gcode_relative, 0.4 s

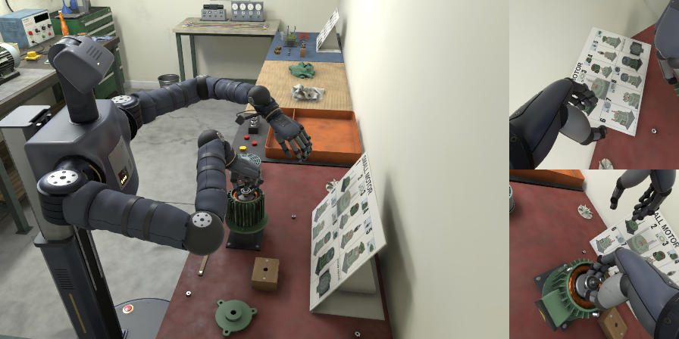R 468 50 170, -1 -2 -100, 93 38 -2, 23, tips 16 27 124, 25 65 125, 7 66 125, -10 43 56, -22 42 51. L 622 132 243, 35 -6 -93, -53 81 -25, 46, tips 15 -16 124, 21 -77 126, 4 -78 125, -13 -78 122, -28 -80 109. Base. Camera 513 -932 873, -1 84 -54, 100 1 -1

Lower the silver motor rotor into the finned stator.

T1 G91 G1 X0.0 Y0.0 Z-4.2 A0.0 B0.0 C0.0 S10.5
T1 M100 (thumb) -4.4 -39.3 17.1
T1 M100 (index) 3.6 20.3 7.0
T1 M100 (middle) 2.1 20.7 9.1
